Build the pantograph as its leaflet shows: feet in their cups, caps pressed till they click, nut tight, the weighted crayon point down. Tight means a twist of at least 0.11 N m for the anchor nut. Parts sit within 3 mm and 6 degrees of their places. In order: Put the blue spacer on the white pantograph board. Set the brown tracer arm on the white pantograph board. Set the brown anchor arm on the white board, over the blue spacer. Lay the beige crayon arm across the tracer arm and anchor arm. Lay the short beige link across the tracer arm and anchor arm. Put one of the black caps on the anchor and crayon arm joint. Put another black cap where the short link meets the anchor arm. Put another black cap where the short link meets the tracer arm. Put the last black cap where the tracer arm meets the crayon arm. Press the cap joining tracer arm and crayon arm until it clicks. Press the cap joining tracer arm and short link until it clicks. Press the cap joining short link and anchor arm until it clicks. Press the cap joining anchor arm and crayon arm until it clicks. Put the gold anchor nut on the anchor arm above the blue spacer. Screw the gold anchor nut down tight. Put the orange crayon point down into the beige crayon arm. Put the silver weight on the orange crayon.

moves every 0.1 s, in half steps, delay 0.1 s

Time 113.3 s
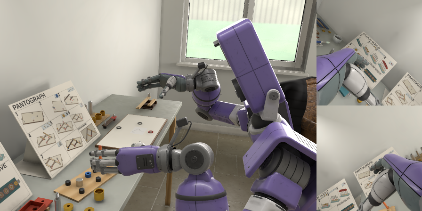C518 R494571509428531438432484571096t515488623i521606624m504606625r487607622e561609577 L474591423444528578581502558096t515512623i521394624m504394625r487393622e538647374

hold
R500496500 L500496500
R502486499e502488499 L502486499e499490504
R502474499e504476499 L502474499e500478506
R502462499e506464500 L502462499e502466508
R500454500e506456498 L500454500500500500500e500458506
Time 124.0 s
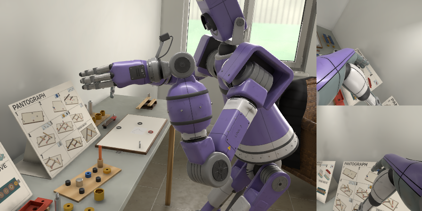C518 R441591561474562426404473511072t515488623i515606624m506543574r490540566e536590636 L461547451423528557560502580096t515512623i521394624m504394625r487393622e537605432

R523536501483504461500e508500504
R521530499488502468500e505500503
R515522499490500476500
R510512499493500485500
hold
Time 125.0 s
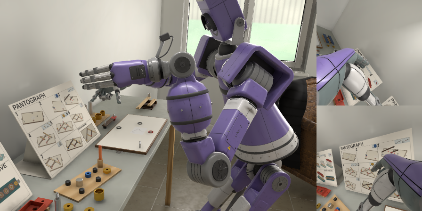C518 R445600556492558419400500510067t515491624i515602625m506543574r490540566e533593634 L461546451423528557560502580096t515512623i521394624m504394625r487393622e537605432

R478540406508472499500t500512500i500487500
R476546401508470499500t500510500i500489500
R478548406507472502500t500511500i500488500
R480546414507476502500t500513500i500487500
R485540429507480502500t500511500i500488500
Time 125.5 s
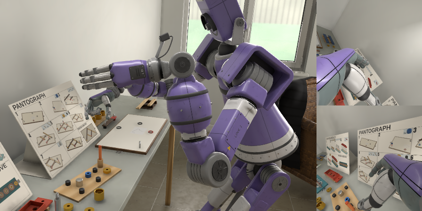C518 R440612532512564424401500484037t515510625i515581625m506543574r490540566e517601615 L461547451423528557560502580096t515512623i521394624m504394625r487393622e537605432

R488528451504486501500t500510500i500495500
R491520467503490501500t500508500i500495500
R494508483t500501499i500495499
Rt501512497i502483496m500500498r500500497
R500500500t500500499i499500500m500500501r500500499
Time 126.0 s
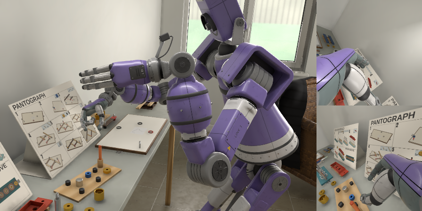C518 R438616524518565426403500477019t516521624i516568624m506543574r490540566e513602608 L461546451423528557560502580096t515512623i521394624m504394625r487393622e537605432

Rt500511499i500492499m500500499r500500499
R499502498500498500500t499497502i498507502m500500501r500500502
R496512482502494499500r500500501
R493526460503488501500
R488544439505480503500i500502500
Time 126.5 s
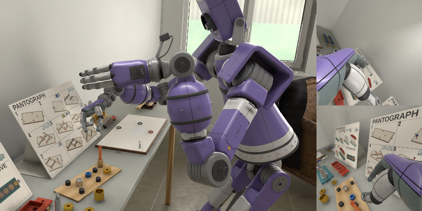C518 R438619520521566428404500472019t515523625i515571625m506543574r490540566e511602605 L461546451423528557560502580096t515512623i521394624m504394625r487393622e537605432

R485554429507476502500
R488564426507474502500
R497570432507476502500
R507566449505482503500
R510552467503488503500
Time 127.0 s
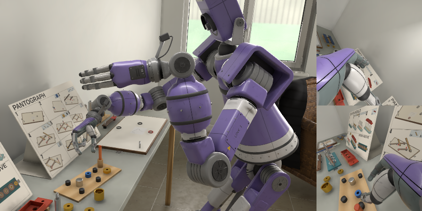C518 R437635503534570437412501453020t515522625i515571625m506543574r490540566e504603586 L461547451423528557560502580096t515512623i521394624m504394625r487393622e537605432

R510534484
hold
R500502500
hold
R499500498
R500510487
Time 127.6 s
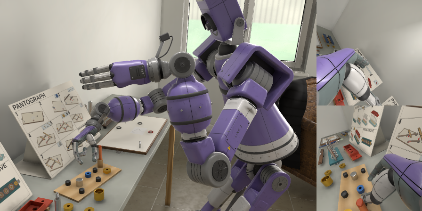C518 R438640501535571439413500451020t515522625i515571625m506543574r490540566e504604583 L461546451423528557560502580096t515512623i521394624m504394625r487393622e537605432

R502520474
R504528467
R508532468
R510528473
R508520480
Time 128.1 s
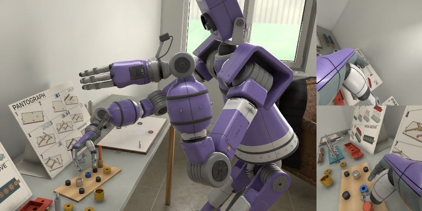C518 R439646494535571439413500451020t515522625i515571625m506543574r490540566e505606577 L461547451423528557560502580096t515512623i521394624m504394625r487393622e537605432

R505512490
hold
hold
hold
Rt500507499i500496500
hold
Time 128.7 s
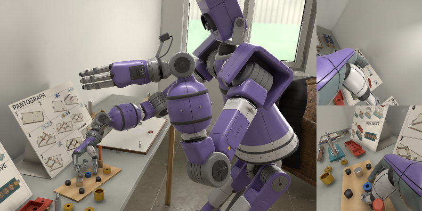C518 R440648492535571439413500451020t515522625i515571625m506543574r490540566e505606576 L461546451423528557560502580096t515512623i521394624m504394625r487393622e537605432

Rt500506500i500495500
Rt500504500i500495500
Rt500503500i500495500
Rt500504500i500495500
Rt500499500i500499500
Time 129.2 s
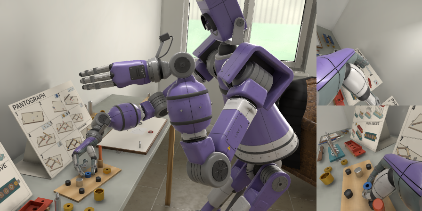C518 R440648492535571439413500451009t515530624i515565626m506543574r490540566e505606576 L461547451423528557560502580096t515512623i521394624m504394625r487393622e537605432

Rt501505498i501495498m500500499
Rt501511497i502490497m500500497r500500497
Rt501515496i502487496
Rm500500497r500500497
Ri501487496m500500497r500500497
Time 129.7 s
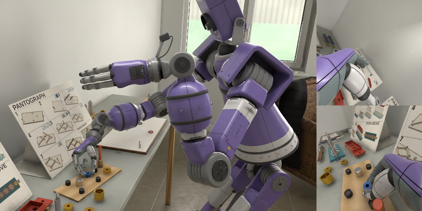C518 R440648492535571439413500451006t515532624i516563625m506543571r490540563e505606576 L461547451423528557560502580096t515512623i521394624m504394625r487393622e537605432

R500488500m500500497
R501466502m500500497r500500497
R503446510
R508438518500498500500m500500497r500501497
R513438525e493486544
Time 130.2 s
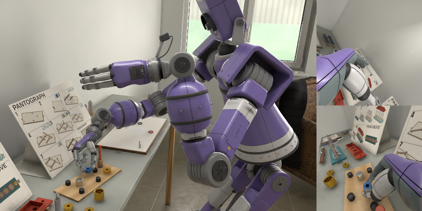C518 R440640494535571439413500451006t515532624i515563625m507544567r490541559e504605581 L461546451423528557560502580096t515512623i521394624m504394625r487393622e537605432

R514436529500496500500m500500497r500501498
R518438534
R521440537499496498500m500501498r500501499
R523440545499494498500
R526440553
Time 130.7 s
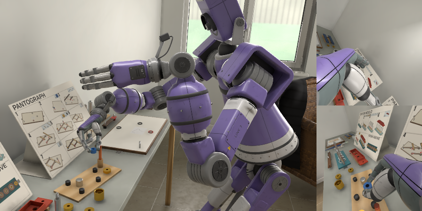C518 R445624502536571440414500448007t515532624i515563625m507544563r490542557e504601593 L461547451423528558560502580096t515512623i521394624m504394625r487393622e537605432

R531446563500494500500
R537452574500494500500
R541462581500494500500
R544470589499494498500
R544482591499494498500
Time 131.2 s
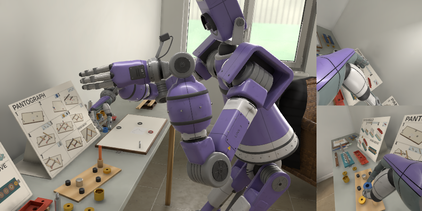C518 R454611521538571441417500445007t515532624i515563625m507545563r490542556e511598611 L461546451423528558560502580096t515512623i521394624m504394625r487393622e537605432

R546492594499494498500
R544508591498494501500
R544522589500492500500e562482566
R542540583499492498500e561482558
R538556576499494498500e559490544
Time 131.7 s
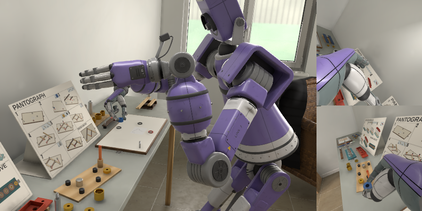C518 R466612544542571443420500440007t515532624i515563625m507545563r490542556e527594629 L461546451423528558560502580096t515512623i521394624m504394625r487393622e537605432

R534570567499494498500
R532576559500494500500
R530576539
R526570517502498499500
R521550499
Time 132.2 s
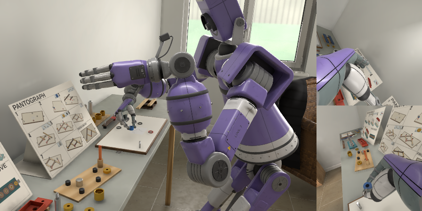C518 R475631559544571445422500437007t515532624i515563625m507545563r490542556e539596634 L461546451423528557560502580096t515512623i521394624m504394625r487393622e537605432

R510524497500498500500
hold
R499500498
hold
hold
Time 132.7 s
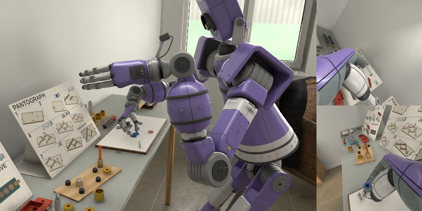C518 R477635558545571445423500437007t515532624i515563625m507545563r490542556e539597633 L461546451423528557560502580096t515512623i521394624m504394625r487393622e537605432

R510500492
R522500484
R528500482
R527502481
R521508487
